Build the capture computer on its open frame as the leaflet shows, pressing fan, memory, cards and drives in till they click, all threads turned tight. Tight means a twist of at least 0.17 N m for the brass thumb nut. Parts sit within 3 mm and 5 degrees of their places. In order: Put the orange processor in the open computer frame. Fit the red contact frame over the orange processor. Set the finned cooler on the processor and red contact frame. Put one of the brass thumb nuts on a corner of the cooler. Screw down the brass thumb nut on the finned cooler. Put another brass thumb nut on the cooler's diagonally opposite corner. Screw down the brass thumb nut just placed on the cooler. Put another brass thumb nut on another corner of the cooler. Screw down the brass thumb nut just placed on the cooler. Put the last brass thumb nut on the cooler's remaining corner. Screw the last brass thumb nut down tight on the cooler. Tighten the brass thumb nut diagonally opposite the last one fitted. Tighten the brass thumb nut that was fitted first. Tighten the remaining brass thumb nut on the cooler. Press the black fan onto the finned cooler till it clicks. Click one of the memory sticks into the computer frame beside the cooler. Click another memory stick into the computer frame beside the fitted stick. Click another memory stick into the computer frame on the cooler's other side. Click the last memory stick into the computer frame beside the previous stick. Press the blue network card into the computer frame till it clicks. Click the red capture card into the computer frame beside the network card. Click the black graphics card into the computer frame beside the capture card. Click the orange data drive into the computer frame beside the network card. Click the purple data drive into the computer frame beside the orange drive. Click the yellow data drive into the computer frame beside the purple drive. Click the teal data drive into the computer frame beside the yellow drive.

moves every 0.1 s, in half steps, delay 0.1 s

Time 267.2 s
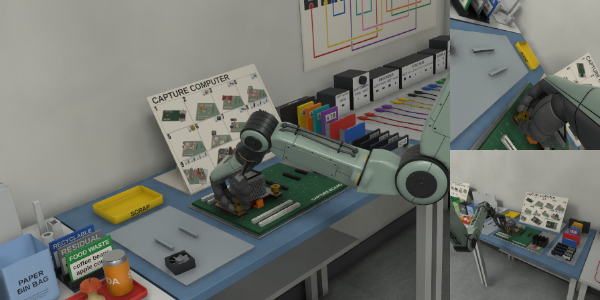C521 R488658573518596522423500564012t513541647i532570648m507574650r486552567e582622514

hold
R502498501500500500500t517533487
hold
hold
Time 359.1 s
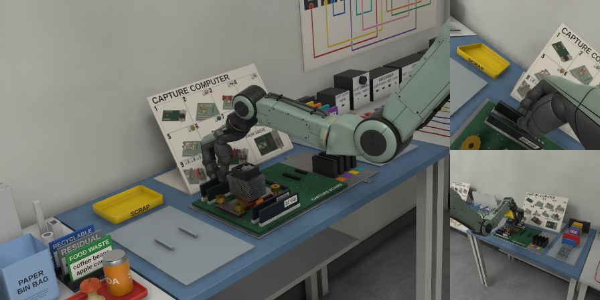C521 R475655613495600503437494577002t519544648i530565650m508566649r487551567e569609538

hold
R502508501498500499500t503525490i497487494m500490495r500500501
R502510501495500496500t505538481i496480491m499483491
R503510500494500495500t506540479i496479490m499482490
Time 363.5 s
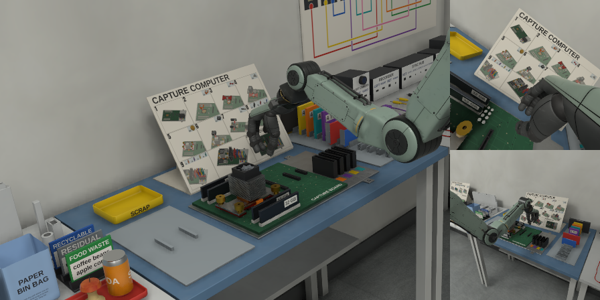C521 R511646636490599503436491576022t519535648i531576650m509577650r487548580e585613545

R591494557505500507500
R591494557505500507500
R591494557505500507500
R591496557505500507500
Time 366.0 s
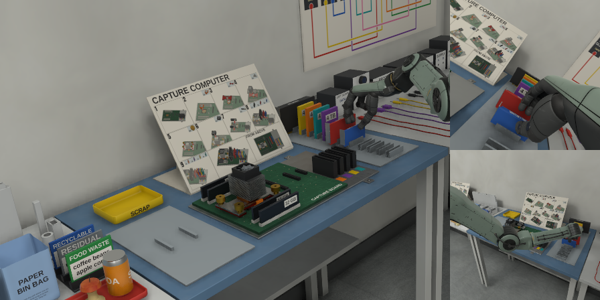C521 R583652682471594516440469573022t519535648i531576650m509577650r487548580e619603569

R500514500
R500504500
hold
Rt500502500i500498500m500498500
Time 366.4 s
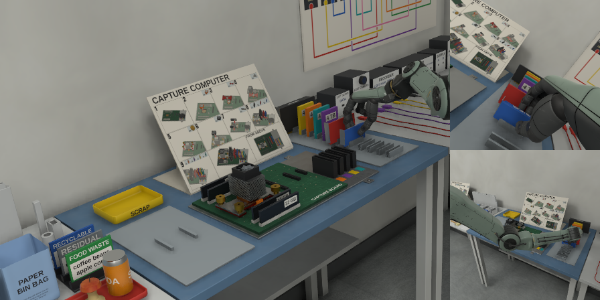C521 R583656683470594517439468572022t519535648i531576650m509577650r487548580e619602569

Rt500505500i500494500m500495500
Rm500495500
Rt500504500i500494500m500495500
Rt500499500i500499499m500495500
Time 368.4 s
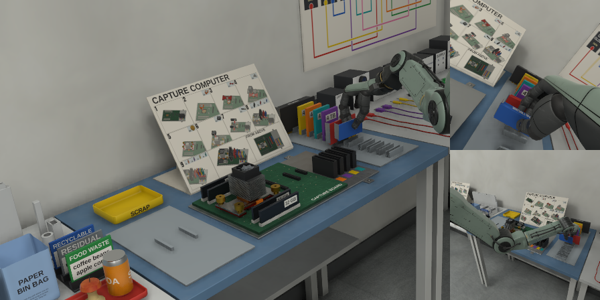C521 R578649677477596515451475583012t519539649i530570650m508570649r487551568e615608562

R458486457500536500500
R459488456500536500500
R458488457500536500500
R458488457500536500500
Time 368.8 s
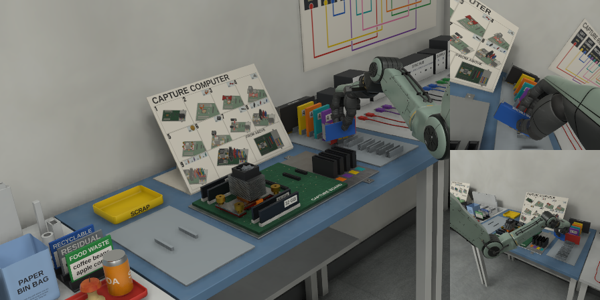C521 R569645668482596521476475594012t519540649i530570650m508570649r487551567e608617548

R458488457500536500500
R458488457500536500500
R456488459498536499500
R456486459498536499500
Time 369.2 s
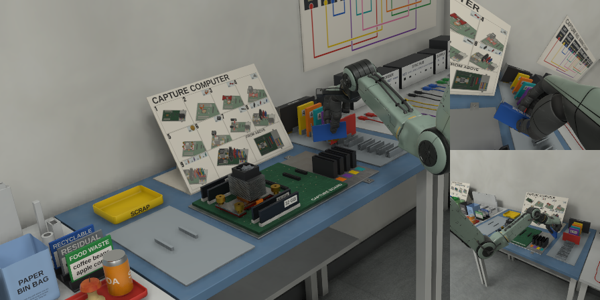C521 R560643659488596526502474597012t519540649i530570650m508570649r487551567e602620539

R459488458497536500500
R459488458499536502500
R456488459500536500500
R456488459498536499500
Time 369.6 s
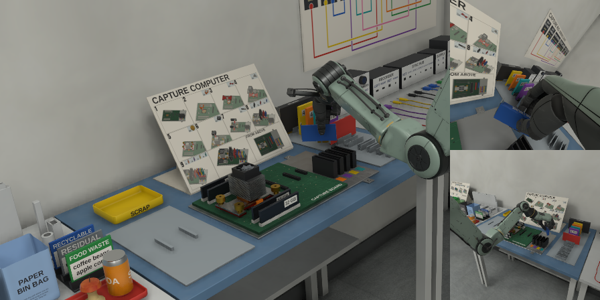C521 R551640649495596528529475592012t519540649i530570650m508570649r487551567e595620536

R456488459497536497500
R456488459496536499500
R458488460497536500500
R458488460497536500500t502516495m499495499
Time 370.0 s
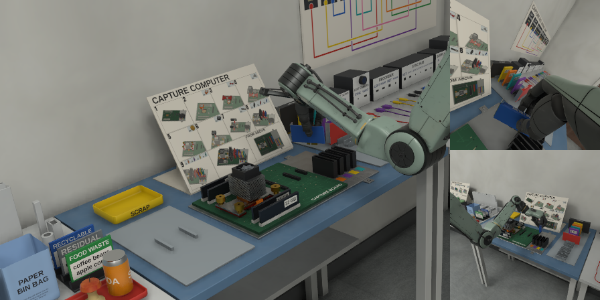C521 R542637640502596528554475581012t519539649i530570650m508570649r487551567e585617536

R459490461498534499500
R466500469498528499500
R474514475496522499500
R485538487496514499500
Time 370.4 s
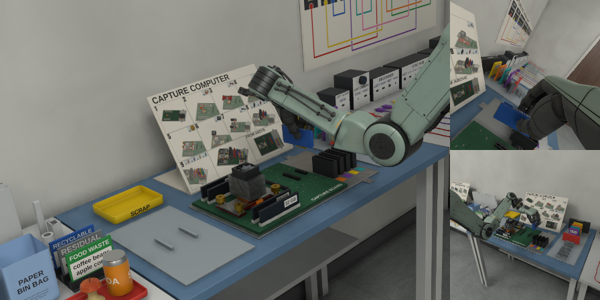C521 R534636632509596527571475566012t519540649i530570650m508571650r487551567e574612538

R494560495
R498562499
R500548500
R500524500
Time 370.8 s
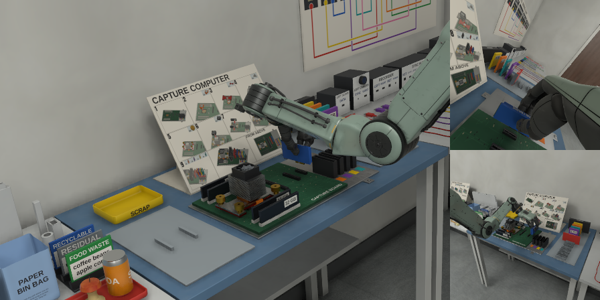C521 R533648631511596525574475563012t519540649i530570650m508571650r487551567e572610539

R501508498
hold
hold
R500500503499504502500
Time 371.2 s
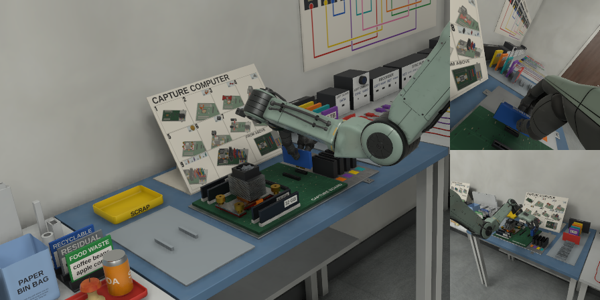C521 R533650631510596525574475563012t519540649i530570650m508571650r487551567e572611538

R502504504497506503500
R502506504
R503508503499502502500
R502510501
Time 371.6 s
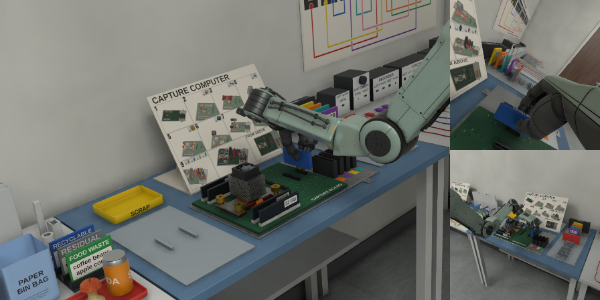C521 R533651632510597524576477561012t519540649i530570650m508571650r487551567e572610539

R500512500
hold
hold
hold
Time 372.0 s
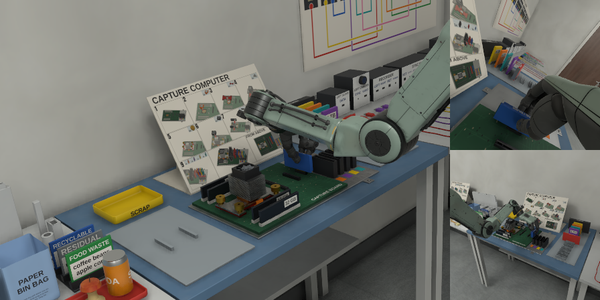C521 R533653632510597523576478561012t518540649i530570650m508571650r487551567e572610540

R501506498t504526490i498488495m500490495r500500501
R500514500t506539482i497481492m499483491
R500516500t507541480i497480491m499482490
R500522500t507541480i496479491m499481491
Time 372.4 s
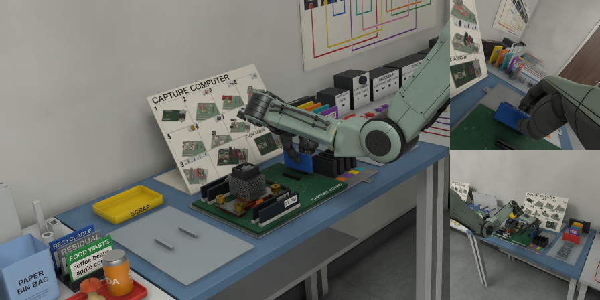C521 R533653632509597524576478561010t519541648i531570650m508570649r487551568e572610540

R500528500500500500500r500500499
R500534500t506540481i496478491m498480490
R502540501
R502544501
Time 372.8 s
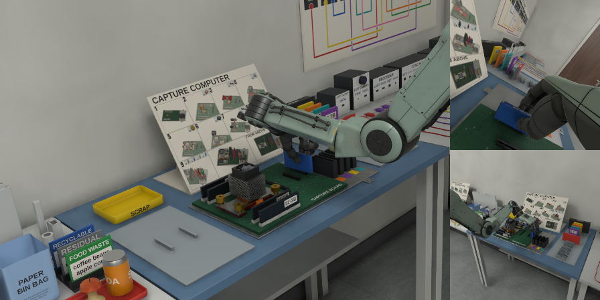C521 R533654632509596525576477560009t518542648i531571650m508571649r487551567e572610539

R502544501
hold
hold
R502520501
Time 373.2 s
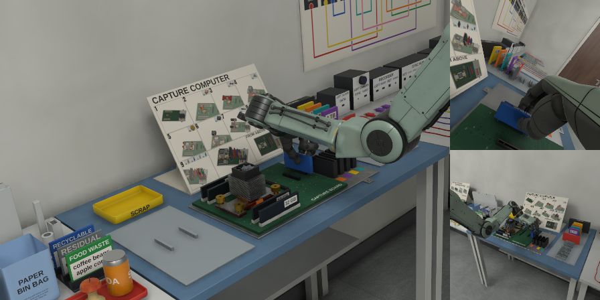C521 R533654631508596526577477560009t518543647i532571650m507571649r487551567e572610539

R502502501t505530487i496483493m500484493
R500500503t501511497i499494498m500494498
Rt499500500i500501500m499500500
Rt500500499m499501500
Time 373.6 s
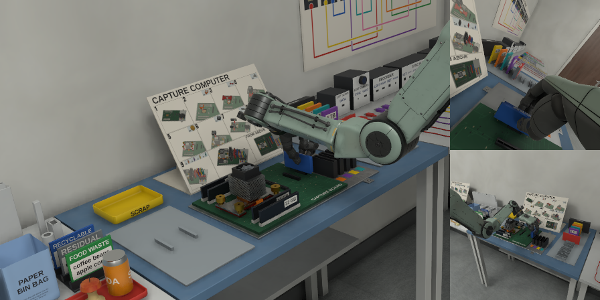C521 R533654631509597524576478561011t518541648i531571650m508571650r487551567e572611539

Rt500500499i500501500
Rm500501499
Rt500499500i500503500m500503500
Rt501498500i500504500m500504500
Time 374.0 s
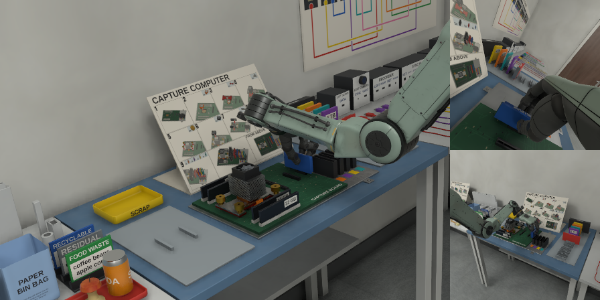C521 R533654632509597524576478561015t518539647i532573650m507573649r487551567e572610539

R502498501i500503500m500502500
R502486501i500501500m500499500
R500476500r500500501
R500482500
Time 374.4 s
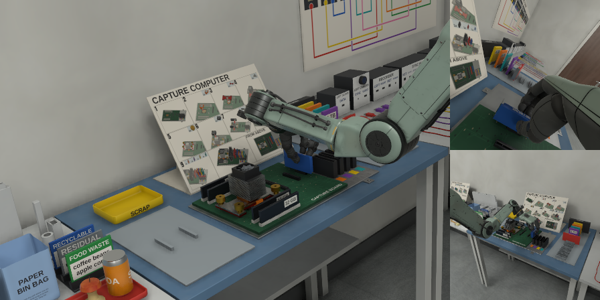C521 R534652632509597524576478561019t519537648i532576650m507575649r487551567e572610539

hold
R500500500m501500500r500499503
hold
R500496500t500498501i500501500m501502500r500498505
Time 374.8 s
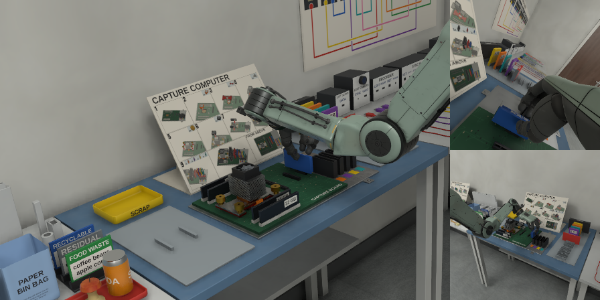C521 R534650632509597524576478561019t519537647i532576650m507575649r487551570e572610539

R503478503500498500500r500499506
R506460508500494500500i499501500m500502500r500499506
R512464517500486500500r500499505
R521478528501478498500t501500500
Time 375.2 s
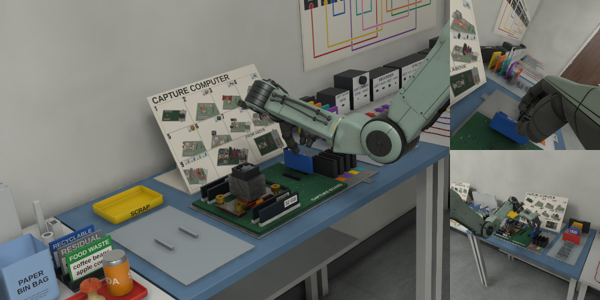C521 R534645633508597524574478564023t519535648i531577650m508577649r487549577e573610540

R528490539503470500500r500500502
R533496545503464500500
R536498548503462500500r500500501
R536498548504462501500
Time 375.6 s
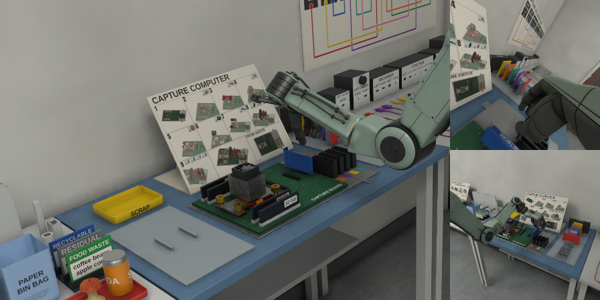C521 R540642642503596526556477579023t519535648i531577650m508577649r487549579e580614539

R534500547504462501500
R536500548504462501500
R536498548504462501500
R536500548503462500500
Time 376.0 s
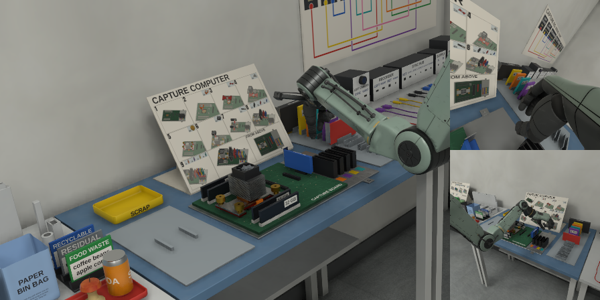C521 R548642653495596528531475592023t519535648i531577650m508577649r487548580e590618538

R534500549503462500500
R534498549504462501500
R534498549504462501500
R534498549504462501500
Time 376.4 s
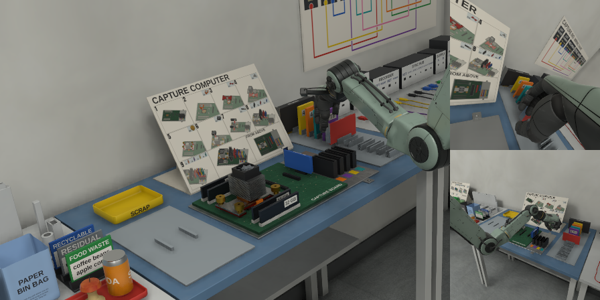C521 R555642663488595527504473596023t519535648i531577650m508577649r487548580e598619541

R534498549502462501500
R536500551502462501500
R536498551504462501500
R536498551504462501500
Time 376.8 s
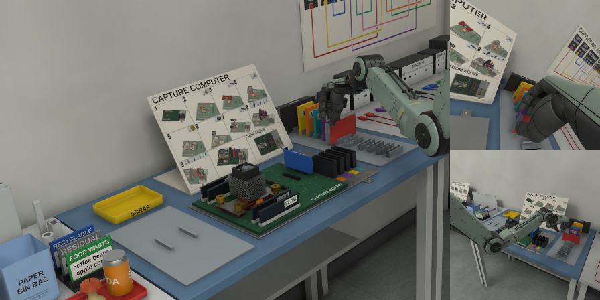C521 R562641674480595524476471593023t519535648i531577650m508577649r487548580e604615550

R534498549502462501500
R534498549502462501500
R533498545503466500500
R528498539503470500500
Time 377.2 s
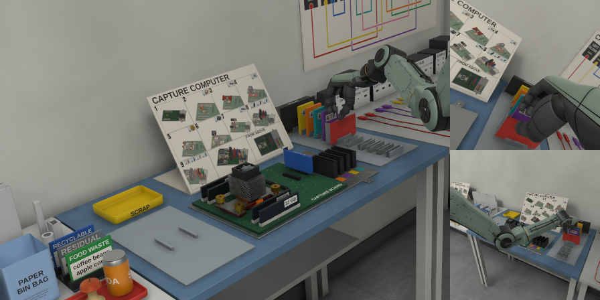C521 R570641685474595520450469581023t519535648i531577650m508577649r487548580e610606564

R518508525502480501500
R510518513502490501500
R503516505500496500500
hold
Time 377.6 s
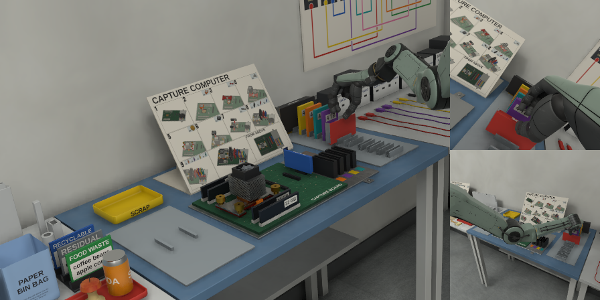C521 R573644690471594517440468574023t519535648i531577650m508577649r487548580e614597574

hold
hold
R500516500
R500534500502498501500
R500536500
